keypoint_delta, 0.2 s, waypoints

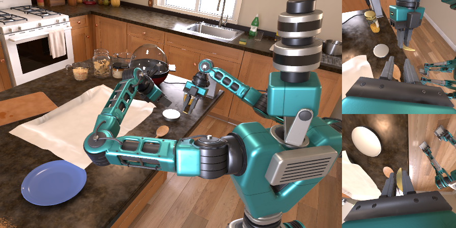R 128 594 999, -28 93 -23, 88 16 -44, 20. L 26 526 945, 60 66 44, 52 9 -85, 29. Camera 700, 5 53 85, 100 -9 0

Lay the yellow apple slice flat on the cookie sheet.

R501495501501500502488496497 L500500500
